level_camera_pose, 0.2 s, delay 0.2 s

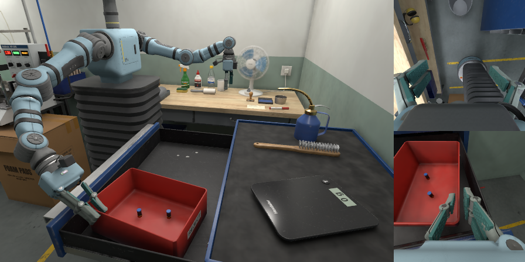R -254 415 420, 72 62 -32, -41 0 -91, 18. L 169 305 1248, 0 100 0, -24 0 -97, 120. Camera 1339, 0 42 91, 100 1 0
R437604355572562468459500409018 L542576562500600500476500403120

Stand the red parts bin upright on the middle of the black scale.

R436605355571563468459500409018
